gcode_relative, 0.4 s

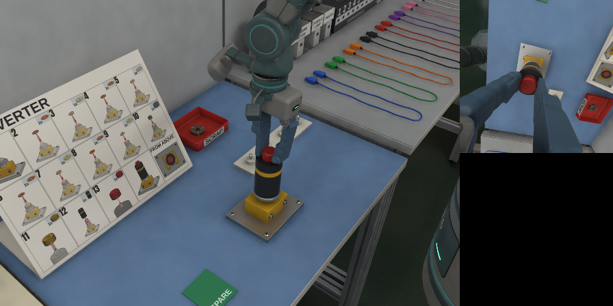R 513 -64 169, 0 1 -100, 93 -37 0, 28. Base. Camera 334 632 748, 26 -73 -64, -94 -34 1

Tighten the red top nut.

G91 G1 X-10.2 Y-8.2 Z-0.1 A0.2 B0.3 C-50.7 S18.3
